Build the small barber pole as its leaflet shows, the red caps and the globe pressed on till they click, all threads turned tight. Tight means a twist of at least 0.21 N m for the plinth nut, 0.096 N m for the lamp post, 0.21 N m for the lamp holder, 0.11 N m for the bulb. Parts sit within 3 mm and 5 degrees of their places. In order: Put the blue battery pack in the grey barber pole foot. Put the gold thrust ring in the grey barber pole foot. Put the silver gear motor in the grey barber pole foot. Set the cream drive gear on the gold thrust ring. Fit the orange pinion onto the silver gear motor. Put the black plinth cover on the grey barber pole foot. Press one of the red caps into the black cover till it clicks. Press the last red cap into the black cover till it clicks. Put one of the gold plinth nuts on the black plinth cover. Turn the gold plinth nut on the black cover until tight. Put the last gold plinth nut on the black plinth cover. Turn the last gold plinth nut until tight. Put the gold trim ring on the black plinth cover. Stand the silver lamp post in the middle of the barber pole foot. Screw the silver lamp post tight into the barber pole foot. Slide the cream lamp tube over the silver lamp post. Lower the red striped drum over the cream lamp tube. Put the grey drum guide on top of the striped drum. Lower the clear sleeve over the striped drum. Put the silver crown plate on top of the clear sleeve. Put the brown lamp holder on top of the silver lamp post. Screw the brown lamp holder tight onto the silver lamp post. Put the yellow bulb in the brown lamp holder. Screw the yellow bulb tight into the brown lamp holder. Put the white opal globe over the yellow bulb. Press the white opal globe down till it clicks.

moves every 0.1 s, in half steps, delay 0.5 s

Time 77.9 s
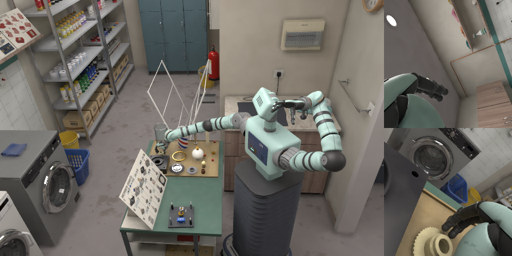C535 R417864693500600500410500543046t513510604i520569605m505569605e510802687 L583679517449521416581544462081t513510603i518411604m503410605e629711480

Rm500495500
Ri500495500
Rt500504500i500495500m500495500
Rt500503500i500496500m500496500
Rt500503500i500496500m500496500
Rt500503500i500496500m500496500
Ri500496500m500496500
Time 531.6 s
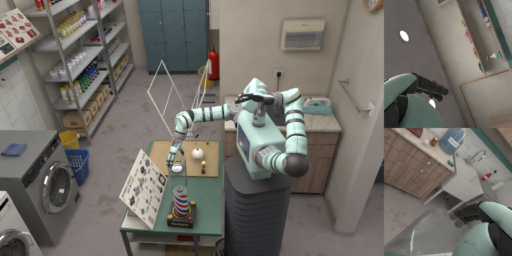C535 R463756544500600501443500418081t513486601i518594601m503593604e475745630 L541658502430521432569544443081t513510603i518411604m503410605e581690454

hold
R501502504498500498500 Le497506505
R499512504496500499500
R501534504
R500552502
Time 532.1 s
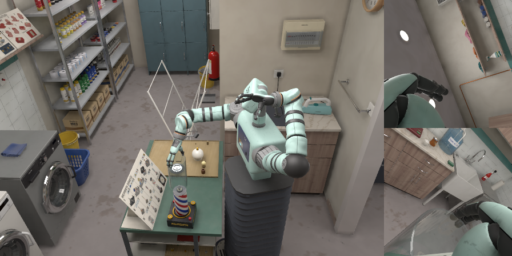C535 R463757544500600501443500418081t512486601i518594601m503593604e475745630 L541659502430521432569544443081t513510603i518411604m503410605e581690454

R502574502t497515503m502484502
R503582504e514570509
R503584504
R503584504
R503584504
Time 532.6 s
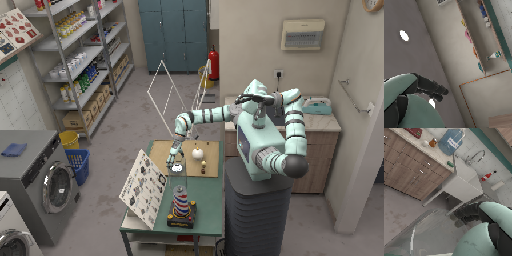C535 R462761544500600499443499418081t512486601i518594601m503593604e476749631 L541659502430521432569544443081t513510603i518411604m503410605e580691454

R503584504
R503578504t499516503
R502570502
R502550502
R503528504
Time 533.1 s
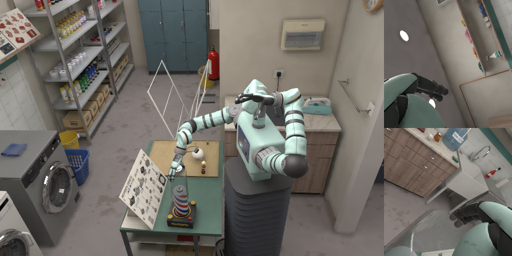C535 R462784544501600499443499418081t512485601i518593602m504593604e479767633 L541659502430521432569544443081t513510603i518411604m503410605e580691454

R503510504
hold
Rt500515503m500485502
hold
hold
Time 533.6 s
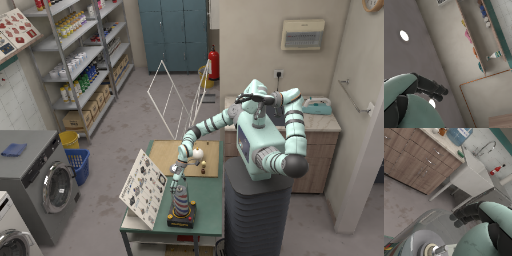C535 R462805544501600499443499418081t512486601i518593602m504593604e485779635 L541659502430521432569544443081t513510603i518411604m503410605e580691454

R500498500
R500502500
R502506500
R502506502
R502504502
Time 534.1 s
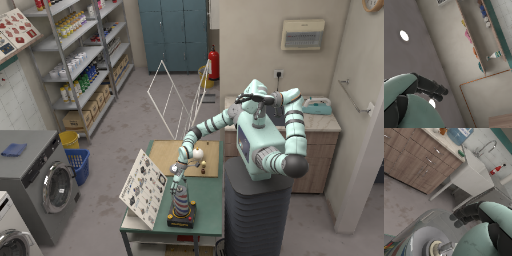C535 R462807544501600499443499418081t513486601i518593602m503592604e486780635 L541659502430521432569544443081t513510603i518411604m503410605e580691454

R502504502
R502504502
R503502504
R503502504
R500496502
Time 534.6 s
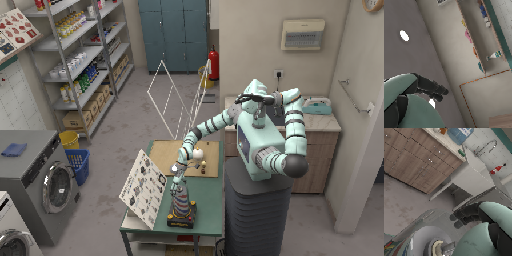C535 R462809544501600499443499418081t513486601i518593602m503592605e486781635 L541659502430521432569544443081t513510603i518411604m503410605e580691454

hold
hold
Rt497515503
R502496502
hold
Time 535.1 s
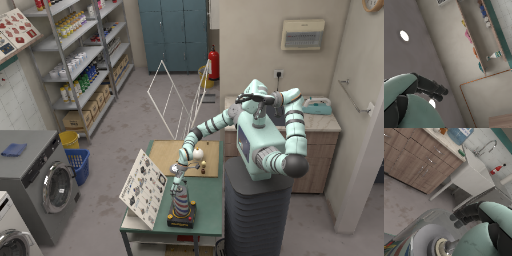C535 R462810544500600498443499418081t513485601i518593602m503592605e487782635 L542658502430521432569544443081t513510603i518411604m503410605e580691454

Rt499507502i500491503m501493501
Rt501500500i500500501m500499500
Rt500499499i500501499m500501499
Rt500498499i500501499m500502499
Rt500498499i500500499m500502499
Rt500498499i500502499m500503499
Rt500492495i500508494m500510493
Rt499492495m500508494
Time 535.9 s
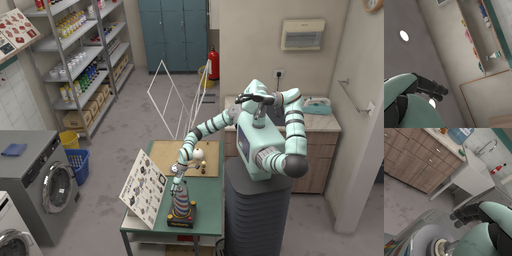C535 R462810544501600499443499418081t513484600i518596601m503593604e487782635 L542658502430521432569544443081t513510603i518411604m503410605e580691454

Rt498494496i500505497
Rt500499499
hold
hold
hold
hold
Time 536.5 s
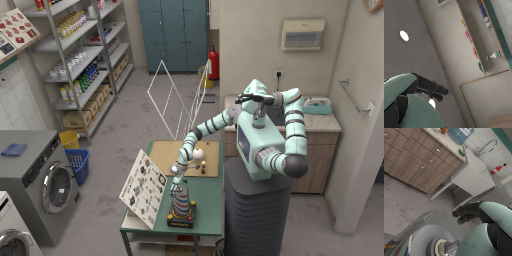C535 R462810544501600499443499418081t513476596i518601596m503601599e487782635 L542658502430521432569544443081t513510603i518411604m503410605e580691454

R503490504
R503478504
R502462502
R500444502500502500500
R499446525500506500500
R495468562500510500500
R492490590500512500500
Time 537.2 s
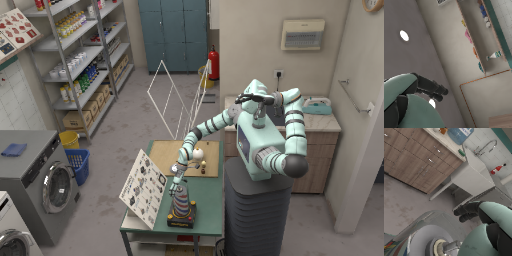C535 R462809544500600499443499418081t513475595i518603596m503603597e487782635 L542659502430521432569544443081t513510603i518411604m503410605e580691454

R489502604500512500500
R488510609500512500500
R490514608502512498500e539504588
R492518606502512498500e546504584
R491522602502512500500e552502583
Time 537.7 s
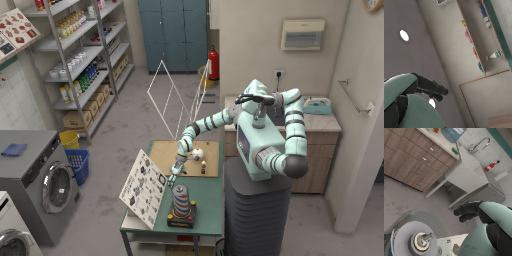C535 R461798552500600499438499421081t513475595i518603596m503603597e484776640 L541659501430521432569544443081t513510603i518411604m503410605e580691454

R488530601502512500500
R490536598502512500500
R491544594502512500500
R491552592502512500500
R492558588500512500500
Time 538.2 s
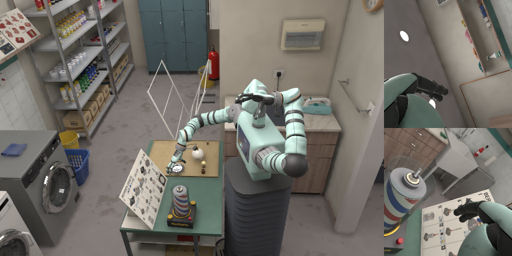C535 R458802581500600498430499429081t513475595i518603596m503603597e493777665 L541658502430521432569544443081t513510603i518411604m503410605e580691454

R491562582500514502500
R492566577502514502500
R493568575502512500500
R493570573502512500500
R491572573502512500500
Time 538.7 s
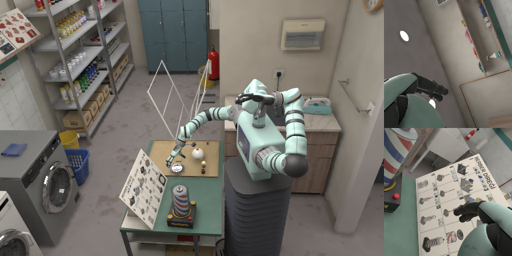C535 R455815607500600499422500437081t513475595i518603596m503603597e510777683 L542658502430521432569544443081t513510603i518411604m503410605e580691454

R491572575500512500500
R491570575500512502500e531520504
R492566571502512502500
R495562564502510500500
R496550548500508500500
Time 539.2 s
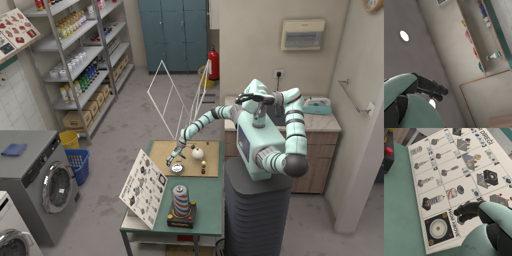C535 R452834629501600499415500447081t513475595i518603596m503603597e523779691 L542658502430521432569544443081t513510603i518411604m503410605e580691454

R498536527
R500520510502502502500
hold
hold
R500496498
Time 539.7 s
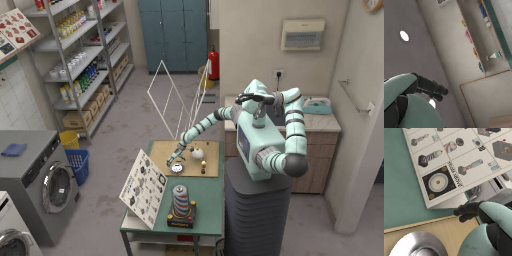C535 R450853648501600499410500456081t513475595i518603596m503603597e530783692 L542658503430521432569544443081t513510603i518411604m503410605e580691455

hold
hold
hold
R498496498
hold
